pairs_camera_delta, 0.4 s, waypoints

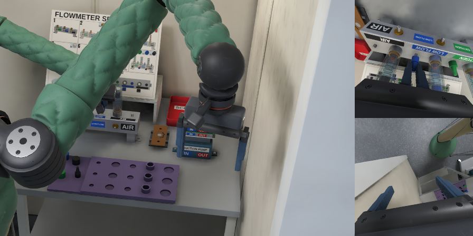R 65 79 1192, -7 84 54, -96 -21 20, 110. L -271 -56 2130, -1 37 93, -99 -10 3, 11. Base. Camera 1272, 7 -84 -54

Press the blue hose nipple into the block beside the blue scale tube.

R: position x=+0 y=+0 z=+0 | L: position x=+0 y=+5 z=+3 rotation rx=+0.1 ry=+0.0 rz=+0.0 grip=-11 | base forward=+0 left=+0 turn_left=+0.0
